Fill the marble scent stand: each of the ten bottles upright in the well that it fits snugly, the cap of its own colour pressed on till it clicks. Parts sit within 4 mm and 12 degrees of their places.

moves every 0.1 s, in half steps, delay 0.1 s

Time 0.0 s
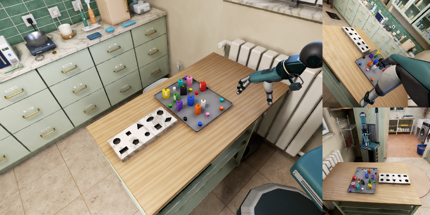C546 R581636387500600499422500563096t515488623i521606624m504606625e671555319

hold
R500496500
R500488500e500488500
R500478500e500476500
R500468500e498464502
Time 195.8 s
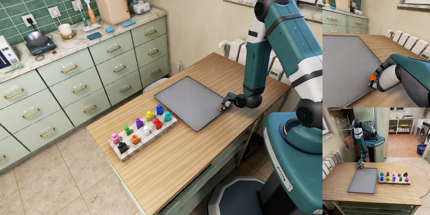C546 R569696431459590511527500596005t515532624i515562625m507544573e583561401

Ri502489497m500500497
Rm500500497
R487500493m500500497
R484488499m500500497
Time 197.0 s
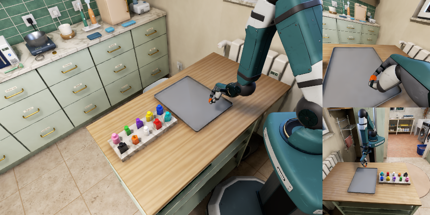C546 R546674425457590501503500600005t515533624i515562625m507544564e576540379

R358480425500466500500
R355488420500468502500
R353492416500468502500
R354496412502468500500
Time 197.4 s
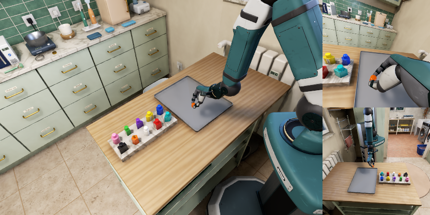C546 R522671414457590491479500598005t515533624i515562625m507545563e566538370

R355500408502470500500
R355502406500472500500
R357504407500474500500
R358506405502476500500
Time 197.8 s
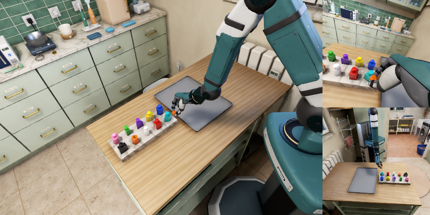C546 R498670402460590482458500591005t515533624i515562625m507545563e556541363

R360506405502476500500
R364508406502480500500
R369508409502482500500
R382512414502486500500
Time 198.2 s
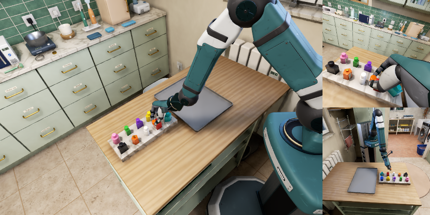C546 R474671390463590475444500583005t515533624i515562625m507545563e546546358

R395512420502488500500
R412514428502492500500
R429516437502494498500
R450518445
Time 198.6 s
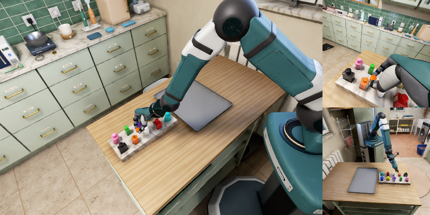C546 R458674383466590471436501577005t515533624i515562625m507545563e539552355

R467516453502500500500
R478510457
R483506460
hold
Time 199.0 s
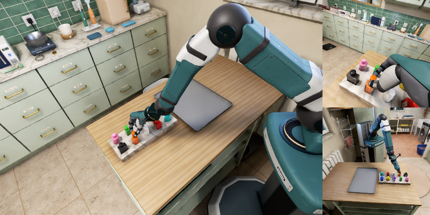C546 R456676382465589471436500577005t515533624i515562625m507545563e537555355

hold
R487506461
R488510459
R488514459
R487516461504502499500
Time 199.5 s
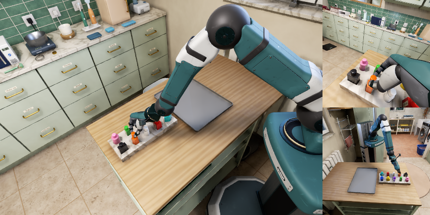C546 R456677381465589471436500577005t515533624i515562625m507545563e536556355

R487518463
R487518463
R487514465
R489512465
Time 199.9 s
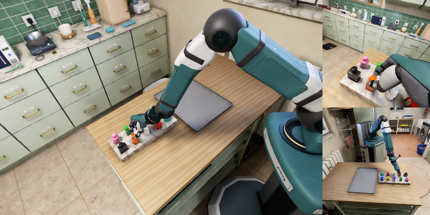C546 R456680381465589471436500576006t516533624i515562625m507545563e535558355

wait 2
R487508463
hold
Rt500509498i501492498
Rt500503499i500497499
R487506463t500499500i500501500
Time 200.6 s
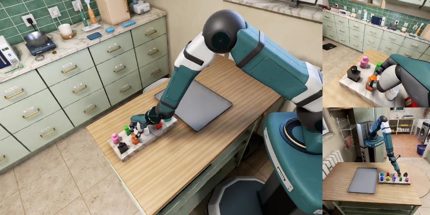C546 R456680381465589471436500576007t516532624i515562625m507545563e535558355

R487504463t500497500i500503500
R487498463t500495500i500505500
R489484463t500482500i500518500m500498503
R491470462t500479500i500520500m500499503
R498454461502502498500t500484500m500498508
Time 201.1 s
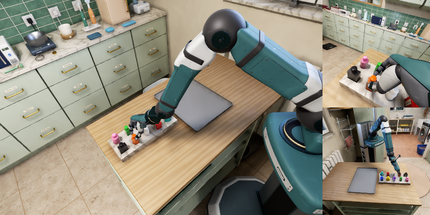C546 R456678381466589471436500576023t516521625i515574625m507544565e536555355

R507442456505500497500t499493500m499499507
R528432449508494491500m499500506
R549432438513490488500m500501504
R564446433517484485500m500501502
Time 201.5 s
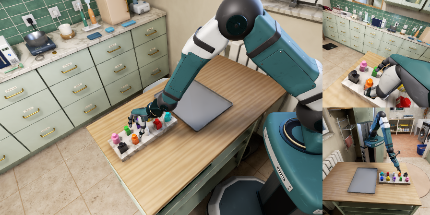C546 R462666380469591472433500574039t515509624i515584625m506543572e547543351

R571464430520478482500
R567480430518478483500
R558490432515482487500
R545498436512488490500
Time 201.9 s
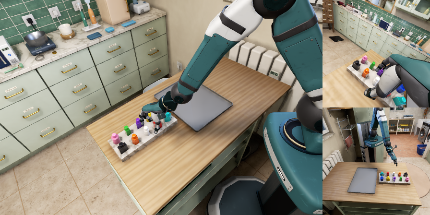C546 R480658374482596479422499563039t515509625i515584625m506544574e558534347

R532502441508492491500
R514506448
R499508453
R490508457502502498500
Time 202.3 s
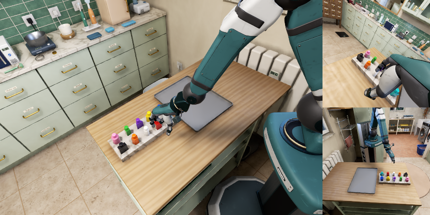C546 R489658371487597482419500558039t515509625i515584625m506544574e561532345

hold
hold
hold
hold
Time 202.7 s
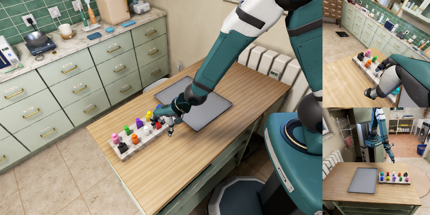C546 R489659371487597482419500558039t515509625i515584625m506544574e561532346

hold
hold
hold
hold
hold
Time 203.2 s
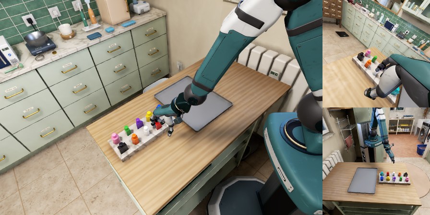C546 R489659371487597481419500558039t515509625i515584625m506544574e561532345

hold
hold
hold
hold
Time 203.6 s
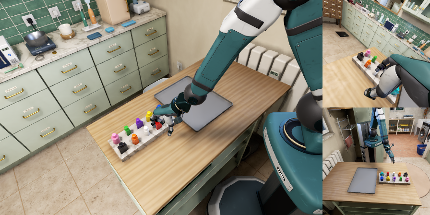C546 R489659371487597481419500558039t515509625i515584625m506544574e561532345

hold
hold
hold
hold
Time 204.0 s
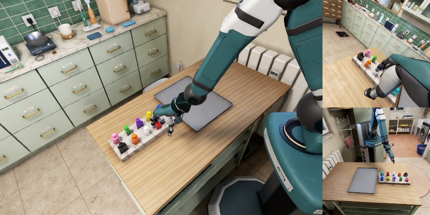C546 R489659371487597481419500558039t515509625i515584625m506544574e561532345

done
